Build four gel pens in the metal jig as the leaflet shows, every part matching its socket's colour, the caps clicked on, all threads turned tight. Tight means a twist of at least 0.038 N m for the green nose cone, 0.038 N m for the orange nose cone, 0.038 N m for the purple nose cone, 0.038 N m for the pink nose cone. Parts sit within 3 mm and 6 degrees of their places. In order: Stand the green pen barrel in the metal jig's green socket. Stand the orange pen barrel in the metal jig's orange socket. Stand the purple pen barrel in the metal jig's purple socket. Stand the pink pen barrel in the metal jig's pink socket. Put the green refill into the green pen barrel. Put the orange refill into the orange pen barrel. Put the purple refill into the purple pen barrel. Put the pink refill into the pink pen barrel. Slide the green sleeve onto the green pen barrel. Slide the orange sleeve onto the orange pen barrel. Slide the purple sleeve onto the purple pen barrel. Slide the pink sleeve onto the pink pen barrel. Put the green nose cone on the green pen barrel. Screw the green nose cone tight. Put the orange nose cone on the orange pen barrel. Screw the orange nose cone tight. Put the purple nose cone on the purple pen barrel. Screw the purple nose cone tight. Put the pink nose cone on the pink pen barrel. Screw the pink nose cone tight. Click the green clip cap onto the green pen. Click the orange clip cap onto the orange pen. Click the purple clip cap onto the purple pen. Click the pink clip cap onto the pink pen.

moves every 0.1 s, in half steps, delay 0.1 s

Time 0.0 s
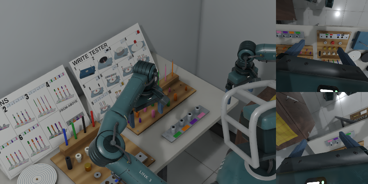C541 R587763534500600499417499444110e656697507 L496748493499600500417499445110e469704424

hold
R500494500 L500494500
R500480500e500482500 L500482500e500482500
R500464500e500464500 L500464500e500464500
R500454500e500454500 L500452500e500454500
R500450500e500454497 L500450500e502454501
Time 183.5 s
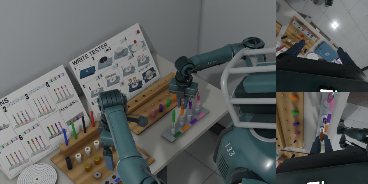C541 R534789548501600499596499474015e604734574 L474733443500600499473499404110e498688372

R500500500500386500500
R500498500500386500500
R500498500500386500500
R500500500500386500500
R500500500500386500500
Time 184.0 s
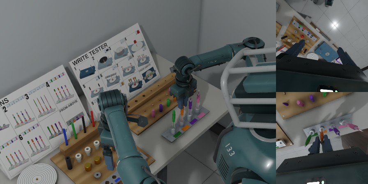C541 R534788548501600499569500572015e604734574 L474733443500600499473499404110e498688372

R500500500500386500500
R500500500500386500500
R500500500500388500500
R500500500500388500500
R500500500500386500500
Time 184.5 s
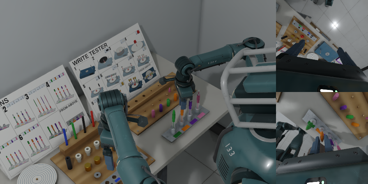C541 R534788548501600499471501596015e604734574 L474733443500600499473499404110e498688372

R500500500500386500500
R500500500500386500500
R500500500500386500500
R500500500500386500500
R500500500500386500500
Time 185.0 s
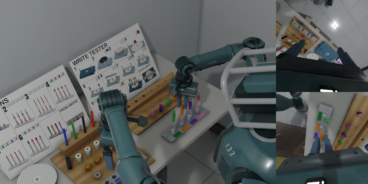C541 R534788548500600499402500521015e604734574 L474733443500600499473499404110e498688372

R500500500500386500500
R500500500501386498500
R500500500501386498500
R500500500500394500492
R500500500500434500500
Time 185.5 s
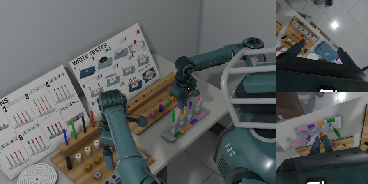C541 R534788548501600500433500425015e604734574 L473733443500600499473499404110e498688372

R500500500500476500500
hold
R502500501500508500500
R502500501500546500496
R500500500500586500500
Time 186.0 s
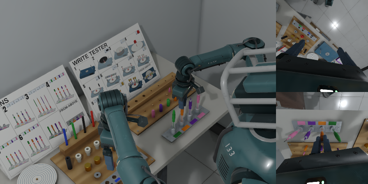C541 R534788548500600499444500417010e605734574 L473733443500600499473499404110e498688372

R500500500500606500500
R500500500500608500500
R500500500500608500500
R500500500500608500500
R500500500500608500500
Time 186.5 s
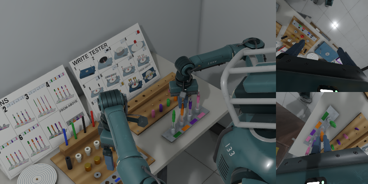C541 R534788548501600500400501500010e604735574 L473733443500600499473499404110e498688372

R500500500500608500500e500494503
R500500500500608500500
R500500500500608500500
R500500500500610500500
R500500500500610500500
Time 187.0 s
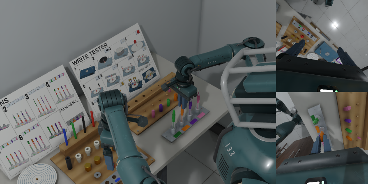C541 R534789548501600499447501584010e604734574 L474733443500600499473499404110e498688372

R500500500502610501500
R500500500502608501500
R500500500500608500500
R500500500500608500500
R500500500500608500500
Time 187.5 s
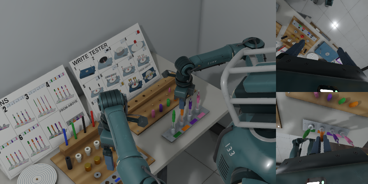C541 R534789548501600499544500590010e604734574 L474733443500600499473499404110e498688372

R500500500500610500500
R500500500500610500500
R500500500500602500500
R500500500500566500500
R500500500500524500500
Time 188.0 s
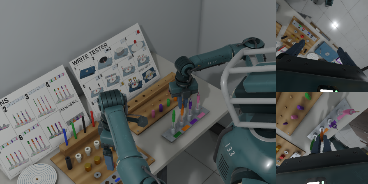C541 R534789548501600499599499517011e604734574 L473733443500600499473499404110e498688372

hold
hold
R500500500500474500500
R500500500500452500500
R500500500500462500500
